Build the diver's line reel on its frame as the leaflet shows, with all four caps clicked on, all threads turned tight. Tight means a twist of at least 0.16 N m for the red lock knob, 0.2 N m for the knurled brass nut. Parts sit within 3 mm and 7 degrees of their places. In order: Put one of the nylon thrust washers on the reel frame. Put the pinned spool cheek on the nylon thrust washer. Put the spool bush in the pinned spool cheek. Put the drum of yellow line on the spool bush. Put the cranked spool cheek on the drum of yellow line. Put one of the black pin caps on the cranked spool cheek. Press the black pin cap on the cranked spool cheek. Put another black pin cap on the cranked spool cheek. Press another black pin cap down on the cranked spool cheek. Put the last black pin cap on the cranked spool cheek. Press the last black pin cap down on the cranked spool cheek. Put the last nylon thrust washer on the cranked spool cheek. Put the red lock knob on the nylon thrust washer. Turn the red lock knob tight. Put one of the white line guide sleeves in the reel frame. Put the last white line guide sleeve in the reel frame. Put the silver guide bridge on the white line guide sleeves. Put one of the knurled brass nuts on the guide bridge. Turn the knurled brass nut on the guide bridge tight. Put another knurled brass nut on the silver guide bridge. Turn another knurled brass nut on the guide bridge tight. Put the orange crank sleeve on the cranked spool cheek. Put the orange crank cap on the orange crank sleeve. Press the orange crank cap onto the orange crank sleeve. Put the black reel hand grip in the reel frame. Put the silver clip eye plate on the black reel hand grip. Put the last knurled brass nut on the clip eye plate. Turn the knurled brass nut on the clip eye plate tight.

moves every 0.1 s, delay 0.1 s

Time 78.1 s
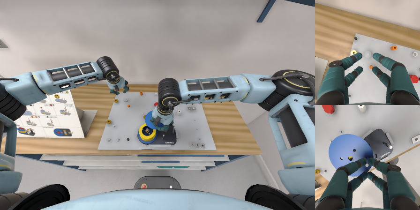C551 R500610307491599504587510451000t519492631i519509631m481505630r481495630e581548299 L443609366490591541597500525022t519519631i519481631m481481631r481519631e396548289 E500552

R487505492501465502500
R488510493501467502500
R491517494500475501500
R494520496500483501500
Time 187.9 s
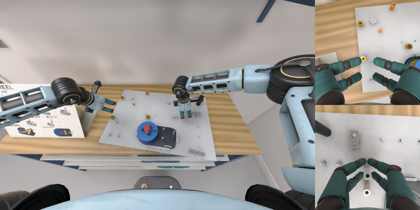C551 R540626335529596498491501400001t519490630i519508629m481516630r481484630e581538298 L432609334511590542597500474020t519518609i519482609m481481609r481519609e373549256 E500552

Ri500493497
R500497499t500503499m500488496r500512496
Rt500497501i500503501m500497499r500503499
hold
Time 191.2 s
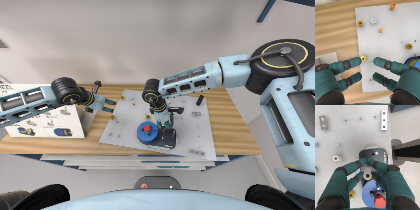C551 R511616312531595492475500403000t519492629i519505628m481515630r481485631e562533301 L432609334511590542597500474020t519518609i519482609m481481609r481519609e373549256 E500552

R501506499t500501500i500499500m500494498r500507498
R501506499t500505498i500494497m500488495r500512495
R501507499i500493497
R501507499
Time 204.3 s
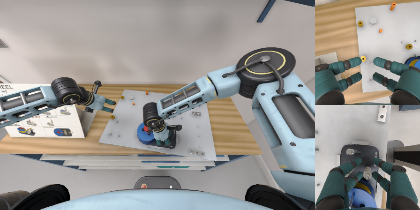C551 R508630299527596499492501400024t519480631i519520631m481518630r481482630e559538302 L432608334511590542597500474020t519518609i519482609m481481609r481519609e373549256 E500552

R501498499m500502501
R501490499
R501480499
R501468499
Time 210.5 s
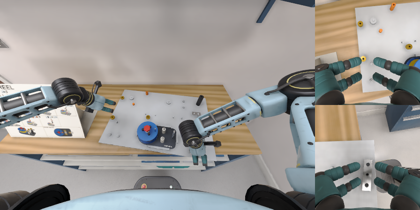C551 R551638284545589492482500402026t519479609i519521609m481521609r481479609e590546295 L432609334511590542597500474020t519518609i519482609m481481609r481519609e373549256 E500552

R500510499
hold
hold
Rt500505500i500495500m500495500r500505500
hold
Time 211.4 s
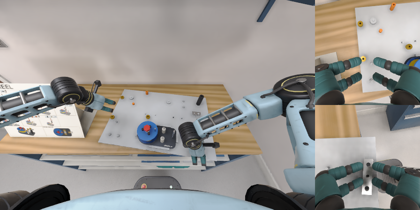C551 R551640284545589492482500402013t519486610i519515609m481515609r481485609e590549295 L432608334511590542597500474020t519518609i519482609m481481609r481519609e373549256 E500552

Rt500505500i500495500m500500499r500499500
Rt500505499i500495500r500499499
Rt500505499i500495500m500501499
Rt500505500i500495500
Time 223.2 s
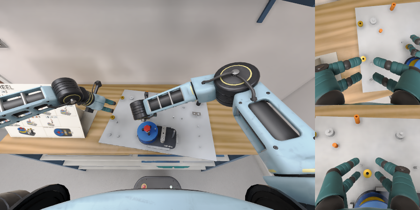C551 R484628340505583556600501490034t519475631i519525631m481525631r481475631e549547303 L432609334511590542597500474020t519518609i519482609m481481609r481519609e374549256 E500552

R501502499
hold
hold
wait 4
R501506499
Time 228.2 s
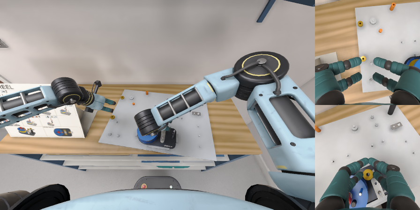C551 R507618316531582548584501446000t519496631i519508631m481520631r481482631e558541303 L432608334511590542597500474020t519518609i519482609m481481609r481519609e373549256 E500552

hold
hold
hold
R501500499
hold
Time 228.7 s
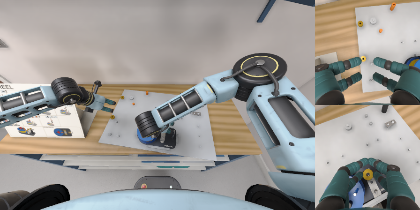C551 R508619315533582547583499443000t519495630i519508631m481520631r481482631e558541303 L432608334511590542597500474020t519518609i519482609m481481609r481519609e373549256 E500552

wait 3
R501500499501500500500
Rt500502499i500497498
R500502498
R500504498
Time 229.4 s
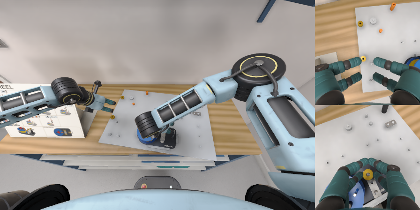C551 R508619315533582547583500444000t519495630i519508630m481520631r481482631e558541303 L432608334511590542597500474020t519518609i519482609m481481609r481519609e373549256 E500552

R501505499
R501505499
hold
hold
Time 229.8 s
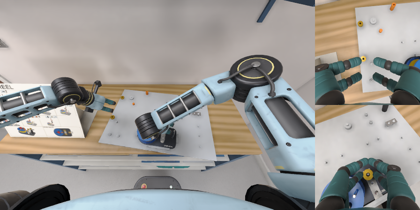C551 R508621315533582547582500443000t519495630i519508630m481520631r481482631e557542303 L432608334511590542597500474020t519518609i519482609m481481609r481519609e373549256 E500552

hold
Ri500497499
R501500499
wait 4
R501500499500503501500
R502501498500521501500
R503501498500541501500e484515501
R503501497500555500500e475508499
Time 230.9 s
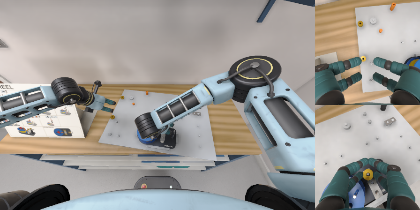C551 R508621315535582545578500438000t519495630i519508630m481520631r481482631e556543303 L432608334511590542597500474020t519518609i519482609m481481609r481519609e373549256 E500552

R503500497500559500500e478506499
R502499496500560500500e481500498
R502499496500560500500
R501500496500560500500
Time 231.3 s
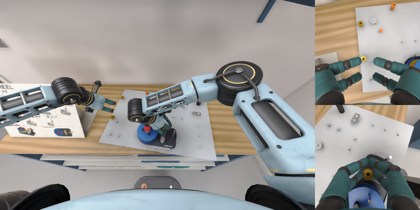C551 R510622313557582506510500401000t519495630i519508630m481520631r481482631e548546303 L432609334511590542597500474020t519518609i519482609m481481609r481519609e374550256 E500551

R501500496500557500500
R501500497500539500500
R501499498500519500500
R501499498
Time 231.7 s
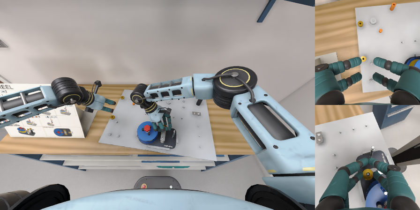C551 R509622311550582472451500413000t519495630i519508630m481520631r481482631e550550303 L432608334511590542597500474020t519518609i519482609m481481609r481519609e373549256 E500552

hold
hold
hold
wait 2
Rt500501500i500498499m500496499r500504499
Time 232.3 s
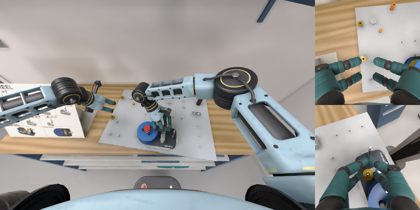C551 R509621311549582471450500413000t519495630i519508630m481520631r481482631e550550303 L432608334511590542597500474020t519518609i519482609m481481609r481519609e373549256 E500552

Rt500492501i500505501m500499500r500500499
Rt500482501i500514501m500502500r500496500
Rt500480500i500517500m500504500r500494500
Rt500486500i500513500m500504500
Rt500494500
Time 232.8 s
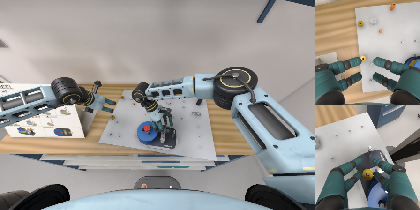C551 R509621311549582471450500413031t519476631i519523631m481523631r481477631e550550303 L432608334511590542597500474020t519518609i519482609m481481609r481519609e373549256 E500552

R501500499t500499500i500502500m500501500
hold
R501495499
R501486499501497501500
R501481499501486501500t500505500i500495500m500495500r500504500e499482499
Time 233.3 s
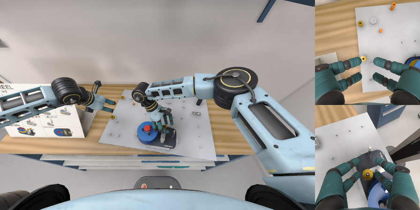C551 R509621311549582471450500413034t519475631i519525631m481524631r481476631e550550303 L432608334511590542597500474020t519518609i519482609m481481609r481519609e374549256 E500552

R502484499501468503500e498476498
R502491499501451503500t500505500r500504500e497478498
R502497500501441504500t500505500i500495500m500495500r500504500e504480498
R501499501500437505500t500505500i500495500m500495500r500504500
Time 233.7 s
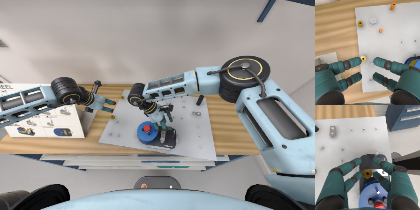C551 R510616312554584495490500401024t519480631i519520631m481520631r481479631e551543303 L432608334512590542597500474020t519518609i519482609m481481609r481519609e374549256 E500552

R501501502499435505500t500505500r500504500
R501501502497435504500t500505500i500495500m500495500r500504500
R500501502497435503500t500505500i500495500m500495500r500504500
R499500501496435503500t500505500r500504500
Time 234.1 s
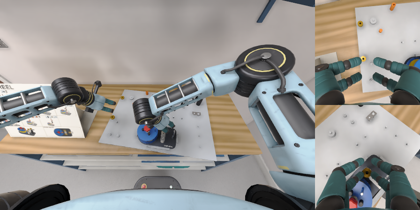C551 R509617314537587532565500424013t519486631i519515631m481514631r481484631e556536302 L432609334512590542597500474020t519518609i519482609m481481609r481519609e374549256 E500552

R498500501495435503500t500505500i500495500m500495500r500504500
R498501501495435501500t500505500i500495500m500495500r500504500e545488489
R497501500495435500500t500505500i500495500r500504500
R496501500495435499500t500504500i500495500m500495500r500504500
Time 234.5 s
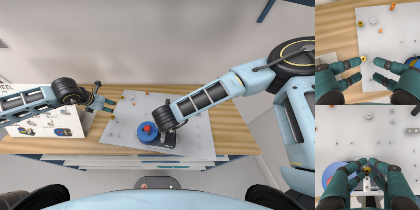C551 R507617315503590543600499494001t519492631i519510631m481509631r481488631e570531299 L432609334512590542597500474020t519518609i519482609m481481609r481519609e373549256 E500552

R496500499494435499500t500503500i500495500m500496500r500504500e537493484
R496501499495435498500r500504500e528493486
R496500498496435497500m500498500r500502500
R496501497497435496500t500505498i500494497m500495498r500504498
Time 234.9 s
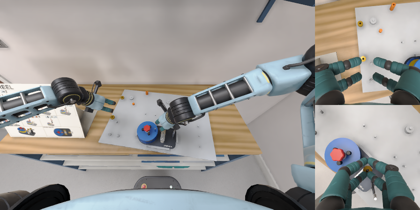C551 R505618314476593527573499569000t519494632i519507632m481506631r481492631e583528294 L432608334512590542597500474020t519518609i519482609m481481609r481519609e373549256 E500552

R497500497497435496500i500493497m500494498r500505498
R498501496498436495500
R498501495499439496500m500495498
R499501494499447496500
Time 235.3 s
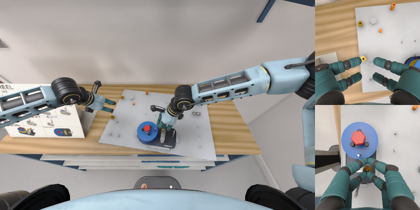C551 R503618312470595502502498600000t519495632i519507632m481505631r481492631e586531294 L432608334511590542597500474020t519518609i519482609m481481609r481519609e373549256 E500552

R500500495500459497500
R500500496500473498500t500504498i500494497
R501500497501486499500r500504498
R501500498
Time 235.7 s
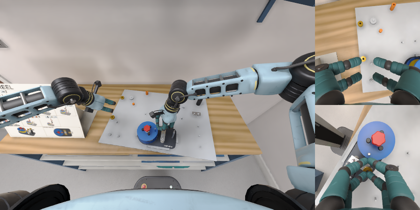C551 R503618311476596488454500589000t519495631i519507632m481505631r481492631e584536296 L432609334511590542597500474020t519518609i519482609m481481609r481519609e373549256 E500552

Rt500503498
R501500499500500500500i500495497
hold
R501502501500511500500i500495498e500495499
R500505504499534500500i500495498
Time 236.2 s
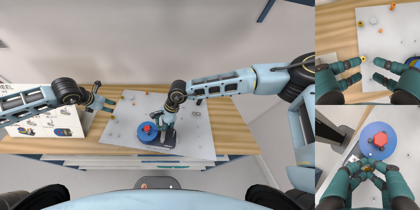C551 R503619311476596489456499590000t519495631i519507631m481505631r481492631e584536296 L432609334511590542597500474020t519518609i519482609m481481609r481519609e373549256 E500552

R500507506499554500500
R501505505500566500500i500495498m500496498
R503504505500569500500t500502499e486476498
R504504504500570501500r500504499e481478499
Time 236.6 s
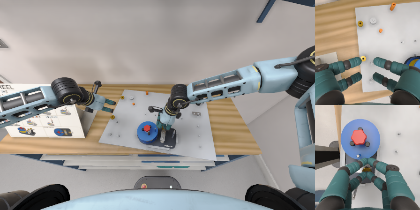C551 R503620314474597505516500599000t519495631i519507631m481504630r481492630e583531296 L432609334511590542597500474020t519518609i519482609m481481609r481519609e373549256 E500552

R505504504500570501500i500496498r500503499e478483501
R506504503500570501500e476489503
R507504502500570501500m500497499
R507504500500570500500
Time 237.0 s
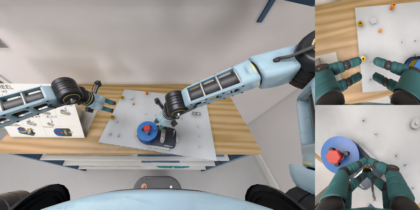C551 R505620316486597522585500552000t519494631i519507631m481505630r481492630e576524295 L432608334511590542597500474020t519518609i519482609m481481609r481519609e373549256 E500552

R507504499501570500500
R507504498501570500500r500502499e472503507
R507504496501570500500m500497499e473504506
R506504495500570500500e476505505
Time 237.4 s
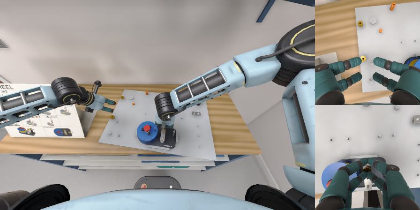C551 R508620316508597525595500469000t519494631i519507631m481505630r481492630e568524297 L432608334511590542597500474020t519518609i519482609m481481609r481519609e373549256 E500552

R505503494500570500500
R504503494500570499500
R502503493500570499500
R501503493500570499500
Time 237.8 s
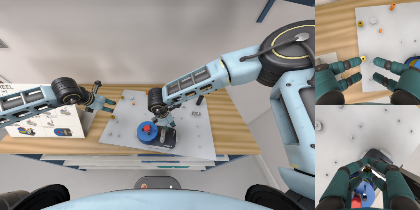C551 R510620314524597509539500408000t519494631i519507631m481506630r481492630e561525299 L432608334511590542597500474020t519518609i519482609m481481609r481519609e373549257 E500552

R500503493500570499500
R498503493500570499500t500502499
R497503494500570499500e503503501
R496503494500570500500
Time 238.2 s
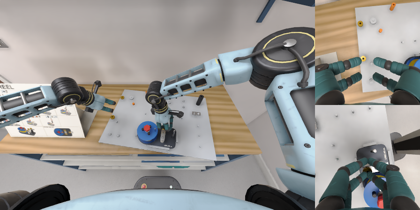C551 R510620311523596488455500411000t519494631i519507631m481505630r481492630e560528300 L432608334511590542597500474020t519518609i519482609m481481609r481519609e373549257 E500552

R497503496500559500500
R499503498499537500500
R500503499
Ri500497498
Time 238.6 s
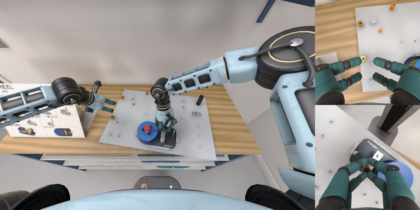C551 R508620310511596476411499455000t519494631i519507631m481505630r481492630e564528300 L432608334511590542597500474020t519518609i519482609m481481609r481519609e373549257 E500552

hold
hold
R504499501500476499500m500498499r500501499
R505495503500452500500
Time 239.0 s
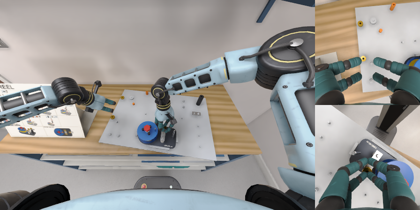C551 R508620310513597477413500450000t519494631i519507630m481505630r481492630e563528300 L432608334511590542597500474020t519518609i519482609m481481609r481519609e373549257 E500552

R506494504500435500500
R504495504500431500500r500502499
R503498504501431499500m500497499
R502499505501431499500
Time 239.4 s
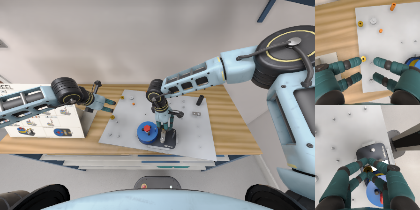C551 R510619311524597491467499405000t519494631i519507630m481505630r481491630e561527299 L432608334511590542597500474020t519518609i519482609m481481609r481519609e373549256 E500552

R501500505500431500500e501493497
R499500506500431500500
R498500505500431500500r500503500
R496499504501431500500
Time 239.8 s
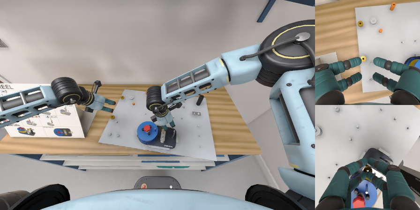C551 R510618314523597513550500414000t519494631i519507630m481505630r481491630e561525299 L432608334511590542597500474020t519518609i519482609m481481609r481519609e373549256 E500552

R495499502500430500500r500503499
R495499501500430501500e523496495
R495500500500431501500
R495500499501431501500r500503499
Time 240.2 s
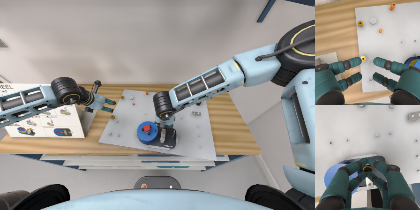C551 R507618316505597526598500482000t519494631i519507630m481505630r481492630e568524297 L432608334512590542597500474020t519518609i519482609m481481609r481519609e373549256 E500552

R495500497501431500500
R495499496500431500500
R496499495500431500500e524507495
R496499494500430501500
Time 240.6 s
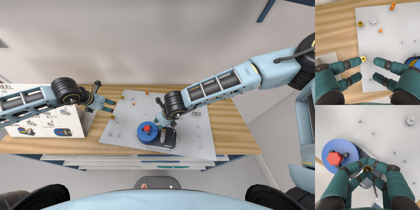C551 R504619315484597520578500562000t519494631i519507630m481505630r481492630e577525295 L432608334512590542597500474020t519518609i519482609m481481609r481519609e373549256 E500552

R498500494500430501500
R499500493500430501500
R501502493500430501500m500496499
R502504493500438501500
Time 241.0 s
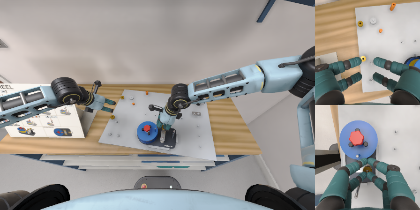C551 R503618312474596498493500600000t519494631i519507630m481505630r481492630e585533295 L432608334511590542597500474020t519518609i519482609m481481609r481519609e373549256 E500552

R501506497500478501500i500496499e499509503
R500507501500523500500
R500505504500556500500
R501504504500567500500
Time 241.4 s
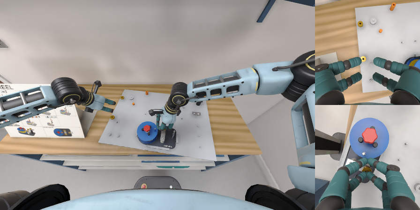C551 R503620313474596499497500600000t519494631i519507631m481504630r481492630e584533296 L432608334511590542597500474020t519518609i519482609m481481609r481519609e373549256 E500552

R503504504500570500500m500497499
R504504504500570501500m500497499
R505504503500571501500e477488504
R505504503500571501500e474491505
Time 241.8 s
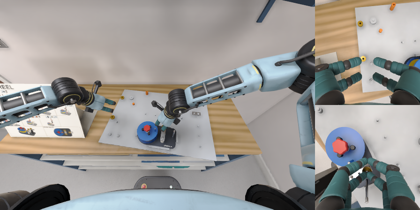C551 R504620315482597519573500568000t519494631i519507631m481505630r481492630e578527296 L432609334511590542597500474020t519518609i519482609m481481609r481519609e373549256 E500552

R506503502500571501500m500497499
R507503501501570500500r500502499
R507503499501570500500m500497499
R507503498501571500500e473505507
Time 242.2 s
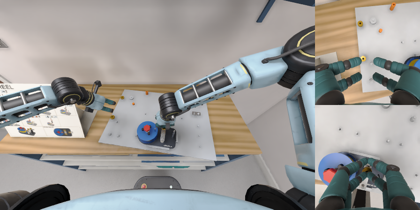C551 R507620316500597525600500499000t519494631i519507631m481505630r481492630e572525297 L432608334511590542597500474020t519518609i519482609m481481609r481519609e373549256 E500552

R506503496501571500500e475505506
R505503495501571499500e477505505
R504503494501570499500
R503503494501570499500
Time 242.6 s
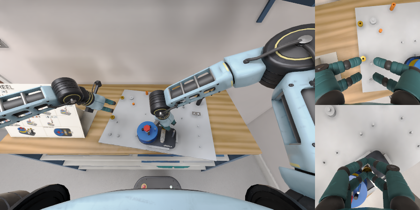C551 R509620315520597516564499423000t519494631i519507631m481505630r481492629e564527299 L432608334511590542597500474020t519518609i519482609m481481609r481519609e373549257 E500552

R502503493501570499500
R501503493501571499500
R499503493501571499500
R498503494500571499500i500497498
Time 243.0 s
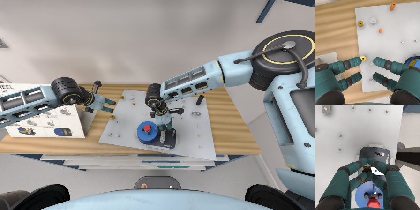C551 R510620312526597495484499401000t519494631i519507631m481505630r481492629e561529300 L432608334511590542597500474020t519518609i519482609m481481609r481519609e373549257 E500552

R497503495500570499500t500501499e506502500
R497503496500567499500
R498503497500547499500
Rt500502499
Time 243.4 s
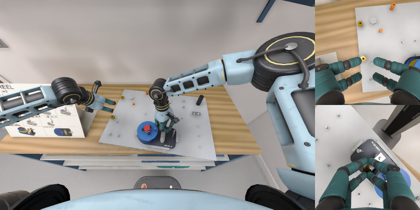C551 R508620310514596477416499445000t519494630i519507630m481505629r481492629e563530301 L432608334511590542597500474020t519518609i519482609m481481609r481519609e373549257 E500552

hold
R502503500500502500500r500502500
Rm500498499
hold
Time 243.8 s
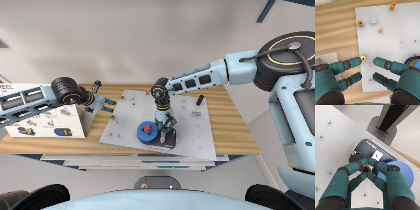C551 R508620310511596476410499456000t519494630i519507630m481505630r481492629e565530300 L432608334511590542597500474020t519518609i519482609m481481609r481519609e373549257 E500552

R502502500500496499500r500501500
R504498501500476499500
R505495503501454500500
R506494504501438500500
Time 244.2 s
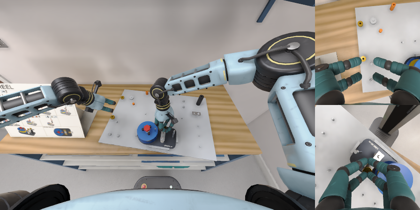C551 R509620310515596478419499442000t519494630i519507630m481506630r481492630e564530300 L432608334511590542597500474020t519518609i519482609m481481609r481519609e373549256 E500552

R505496504501432500500r500502499
R503498505501430499500
R502499505500430499500i500496499
R500499506500431499500e500494498
